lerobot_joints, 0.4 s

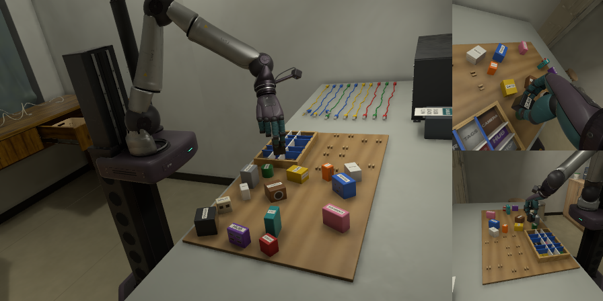R joints -46 23 -24 106 -35 55 107, 496 90 900, 1 -1 -100, 48 -88 1, 27, tips 15 26 125, 21 69 126, 3 68 126, -10 40 66, -21 39 60. Torso joints 577. Base. Camera 861 -785 1300, -49 77 -40, 87 47 -17
{"j1.pos": -46.2, "j2.pos": 23.2, "j3.pos": -24.1, "j4.pos": 105.6, "j5.pos": -35.1, "j6.pos": 55.0, "j7.pos": 106.8, "grip.pos": 28, "thumb_x.pos": 14.9, "thumb_y.pos": 26.4, "thumb_z.pos": 125.3, "index_x.pos": 21.2, "index_y.pos": 68.7, "index_z.pos": 126.4, "middle_x.pos": 3.1, "middle_y.pos": 67.9, "middle_z.pos": 126.5, "ring_x.pos": -9.8, "ring_y.pos": 40.4, "ring_z.pos": 65.7, "little_x.pos": -21.5, "little_y.pos": 38.8, "little_z.pos": 59.7, "t1.pos": 576.7, "forward.pos": 0.0, "left.pos": 0.0, "turn_left.pos": 0.0}

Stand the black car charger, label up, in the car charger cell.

{"j1.pos": -56.3, "j2.pos": 29.7, "j3.pos": -21.3, "j4.pos": 97.7, "j5.pos": -22.9, "j6.pos": 75.0, "j7.pos": 128.3, "grip.pos": 12, "thumb_x.pos": 14.9, "thumb_y.pos": 35.3, "thumb_z.pos": 123.9, "index_x.pos": 21.1, "index_y.pos": 64.4, "index_z.pos": 125.5, "middle_x.pos": 3.4, "middle_y.pos": 62.2, "middle_z.pos": 124.7, "ring_x.pos": -10.0, "ring_y.pos": 40.3, "ring_z.pos": 65.7, "little_x.pos": -21.5, "little_y.pos": 38.9, "little_z.pos": 59.6, "t1.pos": 576.7, "forward.pos": 0.0, "left.pos": 0.1, "turn_left.pos": 0.0}
